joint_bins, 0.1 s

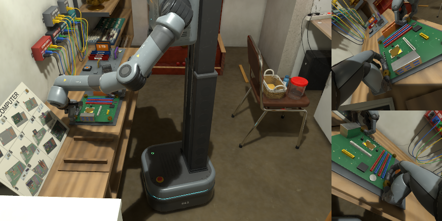R joints -3 24 -68 108 -32 -84 91, 341 -38 29, 0 -1 -100, 95 -32 0, 6, tips 16 31 108, 25 63 108, 6 44 65, -13 41 58. L joints 41 32 -52 68 90 -63 -76, 559 104 30, 1 0 -100, 14 99 0, 6, tips 17 -31 107, 25 -63 109, 6 -44 65, -13 -41 58. Torso joints 763. Base. Camera 366 1248 872, -18 -78 -60, -97 23 0

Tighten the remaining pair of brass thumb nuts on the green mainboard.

126 123 130 125 126 122 134 14 128 127 128 128 129 128 128 128 129 128 128 128 132 124 127 121 129 121 117 14 128 129 128 128 127 129 128 128 130 128 128 128 128 128 128 128
